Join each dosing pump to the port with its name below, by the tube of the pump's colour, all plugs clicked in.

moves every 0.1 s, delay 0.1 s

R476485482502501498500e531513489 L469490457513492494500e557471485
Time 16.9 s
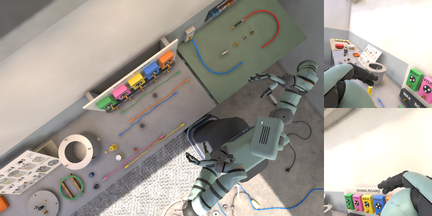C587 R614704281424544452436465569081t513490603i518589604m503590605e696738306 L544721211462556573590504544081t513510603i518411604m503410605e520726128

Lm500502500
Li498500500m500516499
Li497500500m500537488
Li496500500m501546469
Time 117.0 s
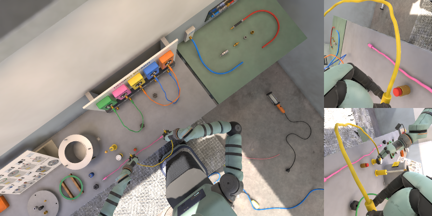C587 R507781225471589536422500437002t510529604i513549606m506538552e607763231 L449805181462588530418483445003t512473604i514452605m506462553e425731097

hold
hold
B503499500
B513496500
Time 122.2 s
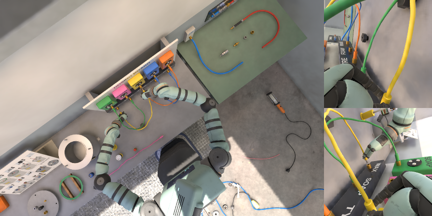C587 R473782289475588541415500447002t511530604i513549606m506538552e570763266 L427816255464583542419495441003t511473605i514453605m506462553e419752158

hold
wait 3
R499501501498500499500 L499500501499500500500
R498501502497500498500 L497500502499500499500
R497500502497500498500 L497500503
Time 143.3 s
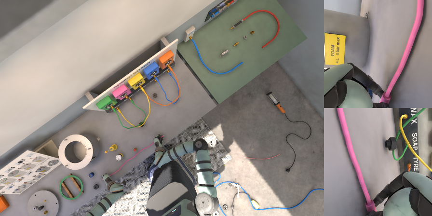C587 R499828212542583537441494580001t511529604i514548605m505537560e560774205 L395828137451583471558506419000t509470604i514452605m505464559e395744091

Lm500500497
Rt505523490m500500497
hold
L500502499t507477490m500500498
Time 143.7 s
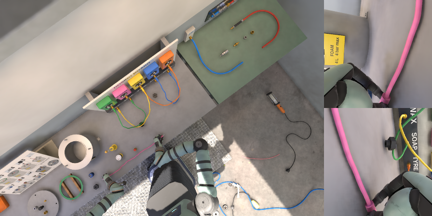C587 R499828213542583537441494580000t510530604i514548605m505537557e560774205 L396828137452583471558506419000t509470604i513452605m505464556e395744091

R500500499t506523490m500500497 L500499499
R500494499 L500493499
R501484500t506520492i503480491 L501484500500501500500t506480492i504520491m500499499e498475492
R502475501500498500500t505513496i501487495m500501498 L502475500499502500500t505486496i502513495m500499499e499469491
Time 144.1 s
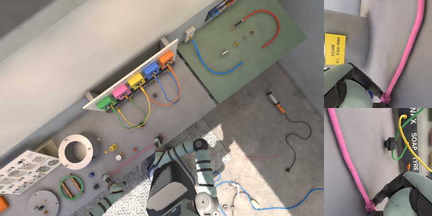C587 R499826212542583537440495580000t510530604i515548605m506537554e561772206 L395825137452583471558505419000t510470604i513452605m505463554e395741090

R502468501499495500500t505510497i501490496 L504467501499505500500t505489497i502511496m500499499e499464486
R503463502499493499500 L506462502499507500500e499461481
R503462504499490498500t503512496i502488496 L508462505498510500500t503487496i502512496e501464481
R502466506499487498500t501515495i502486495 L510464508498513500500t502484494i503514494e502466481
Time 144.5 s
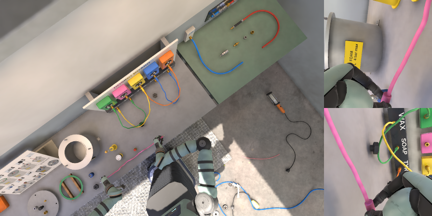C587 R499810213539583539434496575002t513528604i513549605m506538553e566762209 L397810138449582474551504414002t513472605i513452605m505462553e394729084

R503473508499485498500t501512496i502488496 L511470511498515499500t501486495i502513495e503471482
R503478508498484498500t501511497i502489496 L511475513497516499500t501488496i501511496e504475485
R503481509498482498500t501513496i502487495 L511478514497517500500e504476486
R503483510499482498500t501512496i502488495 L512480515498518500500e504478486
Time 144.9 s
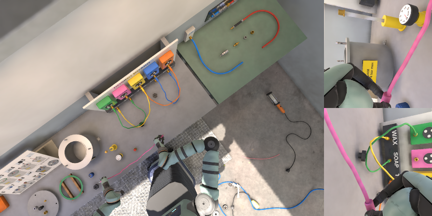C587 R500798216532583546418500557002t512528604i513549605m506538553e576752209 L402797144445582484529500404002t512471604i513451605m505462553e395721080

R502484509499482498500t501515495i502486494 L513481516498518499500
R502485509498482498500t502517493i503484493 L513482517497518499500
R501487509498482498500t502520492i503482492 L514485519497518500500
R500489509498482499500t502517494i503484494 L516487521497518500500
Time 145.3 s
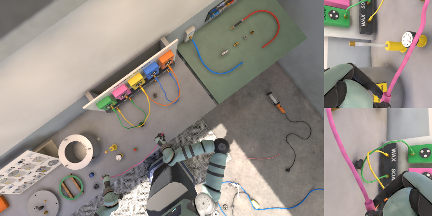C587 R501791221521584551405504532002t512529604i514548605m506538553e586745207 L408788151443582496502496400002t512471604i513451605m505462553e396716078

R500491509498481499500t502514495i501485494 L518489522498518499500
R500493508498481498500t504509497i498489495 L518491523498518499500
R499493508498482498500t505510497i500488495 L519490523498519499500t501487496i502513495e509483508
R498493508498482498500t505510497i500489496 L519491523497518499500t501485495i503515494
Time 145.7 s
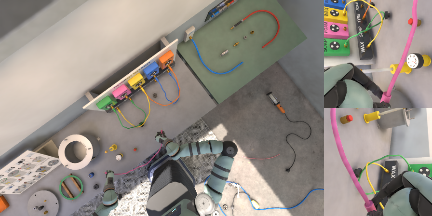C587 R500786225508585552400507504002t510529604i515548605m506538553e592740205 L415782162444583508474492404002t512471604i513451605m505462553e398712082

R497494508499482498500t504512496 L519493524497518500500t501483494i503517493
R496495507499481498500t503515495i501486494 L519495525498518500500t501489496i502511496
R494497506498481498500t502517494i502483493 L519497525498518499500
R492499506498482498500t502519493i503481492 L519499525498518499500t502488496i502513495
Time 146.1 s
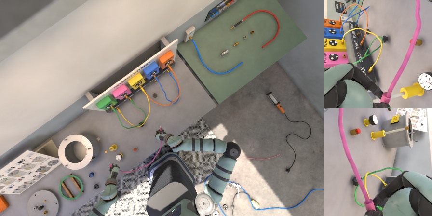C587 R498783229495586550404510473002t512529604i513548605m506538553e593738204 L425779175449584521446488417002t511471604i514451605m505462553e402710090

R491500505499482498500t503521491i504479490 L519501526498518499500
R491500505499481498500t503523490i504477489 L519501526498518499500t503485495i503515494
R492501505499483498500 L519501524498517500500t503483494i503517493
R493501503499485499500 L517501521498515500500t503480492i503519491
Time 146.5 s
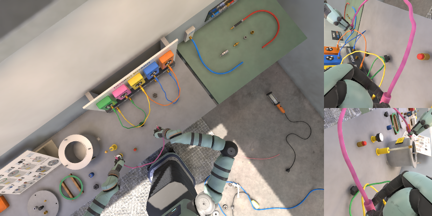C587 R494783231486588546414511451001t511530604i515548605m506538553e589740206 L433778186456585529428486432002t511471604i515452606m505462553e406710100

R495500502499489499500t505519492i503480490 L513502515499512500500t504478491i503521490
R496500501500493499500t504512496i501487495 L508502508500508500500t504476490i504523489
R498501499500496499500t504510497i501489496e493493502 L504502502500504500500t504479492i504520491
Ri502490496 Lt503486496i502513495
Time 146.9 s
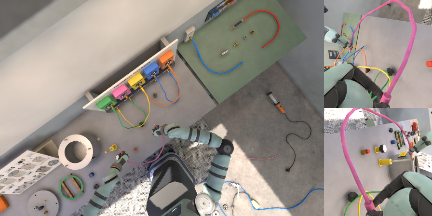C587 R491783233480589542422512438002t512529604i513548605m506538553e585741207 L438779193461586534418485445001t510471604i514452605m505462553e407713105

R500501498t502511497 Lt504489497i502511496
hold
hold
Lt502488496
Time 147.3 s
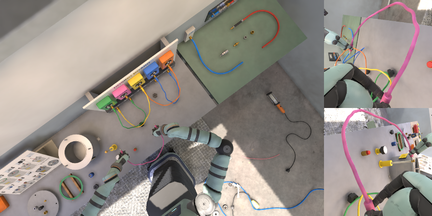C587 R491783233480589542423512438002t513528604i514548605m506538553e585741207 L438779192461586534418485445002t511471605i514452605m505462553e407713105

L499502498
L499502497
R499500498
hold
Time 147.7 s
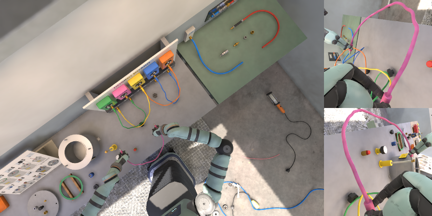C587 R491783233480589542422512438002t513528605i514549605m506538553e585741208 L438779192461586534418485445002t511471605i514452605m505462553e407713104

Rt500511496
hold
B501498500
B506490500
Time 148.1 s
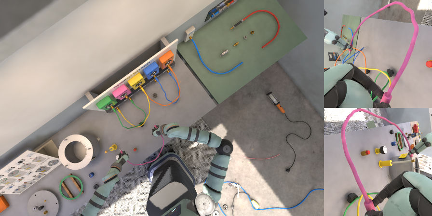C587 R491783233480589542422512438002t512529604i514549605m506538553e585741208 L438779192461586534418485445002t511471605i514452605m505462553e407713105

B512480500
B517470500
B522461500
B527453500
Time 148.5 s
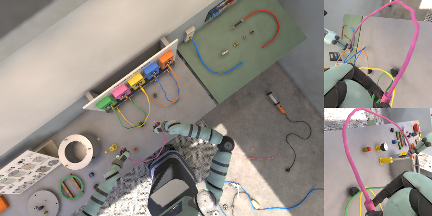C587 R495782242481589542422512438002t512529604i514549605m506538553e591741221 L442779202462586534418485445002t511471605i514452605m505462553e413714118

B530448499
B531446499
B531446500
B531447500
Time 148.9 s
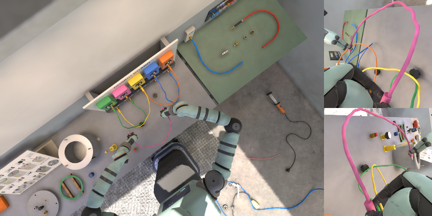C587 R507783268480589542422512438002t512529604i514549605m506538553e602741245 L453779228461586534418485445002t511471605i514452605m505462553e424713142

R500500497 B529450499
B525456499
B521464500
B516473500
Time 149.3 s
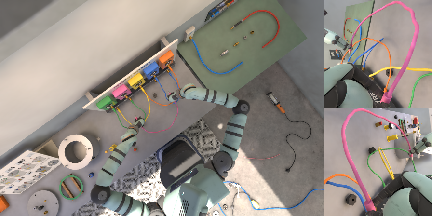C587 R517783290480589541422511438002t512529604i514549605m506538553e611741266 L463779250461586533418484445002t511471605i514452605m505462553e433713163

B510482500
hold
hold
hold
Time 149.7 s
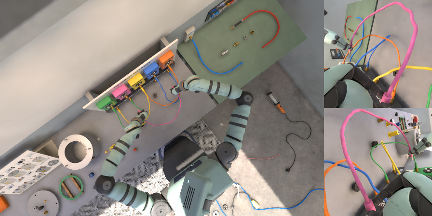C587 R520783297480589541422512438002t512529604i514549605m506538553e614741271 L466779256461586534418484445002t511471605i514452605m505462553e435713167

hold
hold
R501503502500500500500
hold
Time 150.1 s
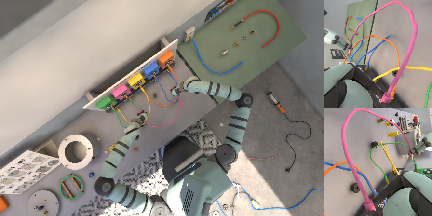C587 R519783296480589542422512438002t512529604i514549605m506538553e613741271 L466779256462586534418485445002t511471605i514452605m505462553e435713168

hold
hold
hold
L501501498
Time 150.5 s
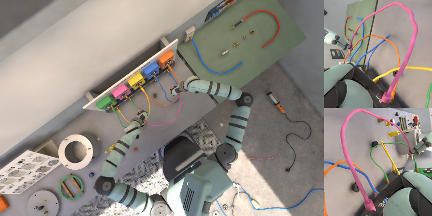C587 R519783296480589542422512438002t512529604i514549605m506538553e614741271 L466779256461586534418485445002t511471605i514452605m505462553e435713168

L501502499
R497506502 L498502501501499499500
R493511506 L493503504502498497500
R487518511 L487504509503497496500
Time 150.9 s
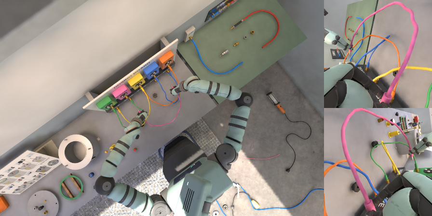C587 R519784297480589542422512438002t512529604i514549605m506538553e612743271 L465779257462586534418486444002t511471605i514452605m505462553e434715168

R483525514500501500500 L482504512504495494500
R481528516t500512496i502488495 L481504514505495494500
R481527514501501500500t500514495i502485494 L482504513504495495500
R481525508t501517494i503483493 L487504511503496496500
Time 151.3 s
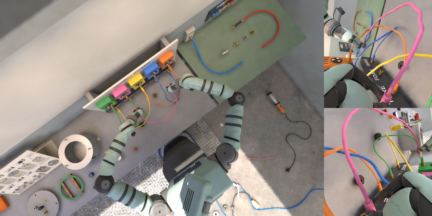C587 R511795304481589541422512439002t511529604i514548605m506538553e602751273 L458781263467587536421496439002t511471604i514452605m505462553e432722168

R480523503t502519493i503481492 L491503509502498498500
R480522499t504521492i501480491 L493502507501499499500
R480521498t507521491i497480490 L494502507
R482521498t509519492i500480490 L494503507501500500500
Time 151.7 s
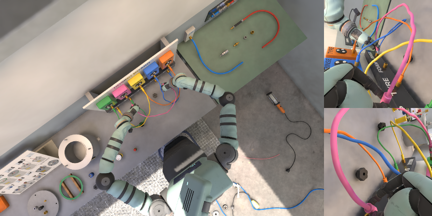C587 R503805306481589542422512439000t505531603i515547605m506538553e592757273 L454781267469588537423500436002t511471604i514452605m505462553e432726170

R485520499t508513496i501486494 L494503507
R489518500t508511497i500488495 L495502506
R492516501t508510498i501489496 L496502505
R495512501 L497502503
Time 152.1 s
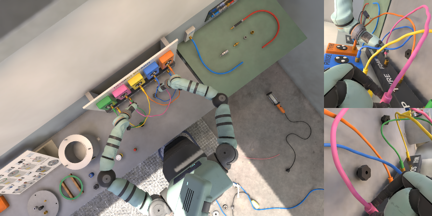C587 R497813306481589542422512439001t508529604i513547605m506538553e586762272 L451782271469587538423500436002t511471604i514452605m505462553e432729172

R498507500 L498502501
R499503499 L499501500
R500502499
hold
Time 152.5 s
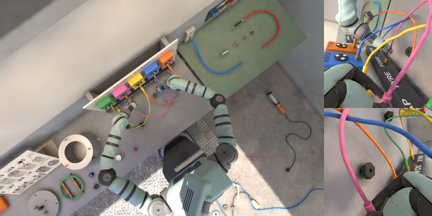C587 R495815306481589542422512439002t510528605i514548605m506538553e585763272 L450782272469587538423500437002t511471604i514452605m505462553e433730172

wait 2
R500500499
L501500499
R500499499 L502500499
L502500499
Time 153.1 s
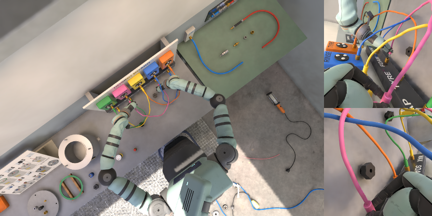C587 R495815306481589543422512439002t510528605i514548605m506538553e585763272 L450782272469587538423500436002t511471604i514452605m505462553e433730172

hold
hold
R500501502502503501500 L499501501499500500500t503488496i501511496
R499502503503505503500e503490503 L497501502499500499500
R499502502503505503500 L497501502499500499500
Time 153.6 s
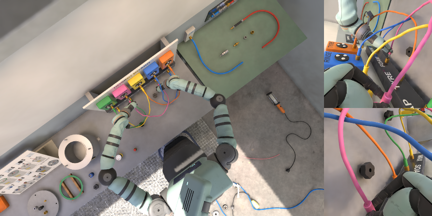C587 R495815307481588545420512442002t510528605i514548605m506538553e586763272 L450782273470588537423500436002t511471604i514452605m505462553e433731173

R498500502503504503500 L497501502499500500500
R499500501 Le503494503
hold
hold
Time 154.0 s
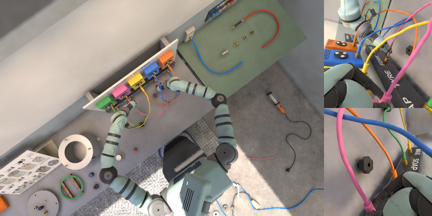C587 R495815308480585548417511446002t510528605i514548605m506538553e587762272 L449782274470588536423500437002t511471604i513452605m505462553e434731174

hold
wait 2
R500502500
hold
hold
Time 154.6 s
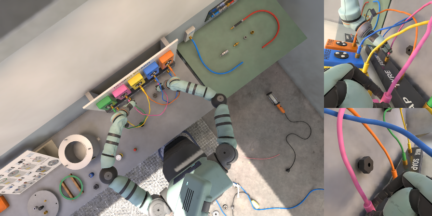C587 R495816308480585548417511446002t510528605i514548605m506538553e586763272 L449782274470588536423500437002t511471604i513452605m505462553e434731174

hold
R501500498
R501499498 L501501500
L500501501
hold
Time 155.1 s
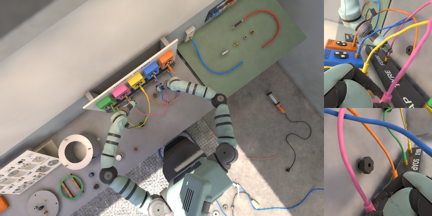C587 R495815308480585548417511446002t510528605i514548605m506538553e587762272 L449782274470588536423500437002t511471604i513452605m505462553e434732174

L499501501
L499500501
L499500500
L500501500500500500500
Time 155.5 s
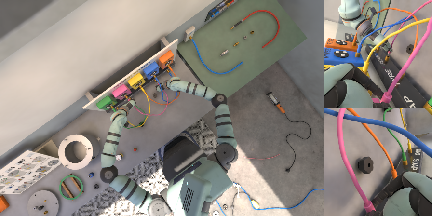C587 R495815308480585548417511446002t510528605i514548605m506538553e587762272 L448782275470588536423500437002t512471604i513452605m505462553e434732175

L500501499
hold
hold
hold
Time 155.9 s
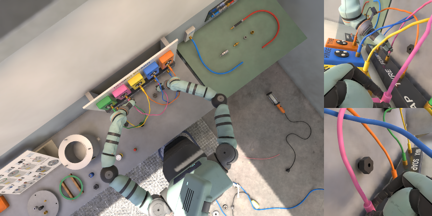C587 R495815308480585548417511446002t510528605i514548605m506538553e587762272 L448782275470588536423500437002t512471604i513451605m505462553e434732175

R499501499 Lt501488496
R498501500
hold
R499500500
R498500501
